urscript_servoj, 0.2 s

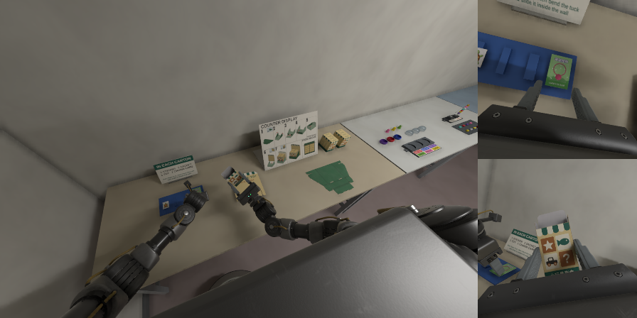R joints 11 24 -62 75 46 24 -172, 542 -160 984, 89 38 25, 23 -84 48, 60. L joints 28 3 -58 66 6 -61 54, 584 43 845, 54 1 -84, 2 -100 0, 58. Torso joints 941. Base. Camera 123 -26 1634, 62 -22 -75, -34 -94 0
servoj([0.1882, 0.4186, -1.0829, 1.3040, 0.8104, 0.4178, -2.9963]) # right
rq_move(115) # right
servoj([0.4827, 0.0592, -1.0150, 1.1536, 0.1076, -1.0597, 0.9419]) # left
rq_move(120) # left
set_torso([0.941])
set_base([0.000, 0.000, 0.0000])

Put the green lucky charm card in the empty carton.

servoj([0.1879, 0.4189, -1.0834, 1.3054, 0.8108, 0.4176, -2.9976]) # right
rq_move(121) # right
servoj([0.4979, 0.0306, -1.0051, 1.0546, 0.0980, -0.9909, 0.9432]) # left
rq_move(113) # left
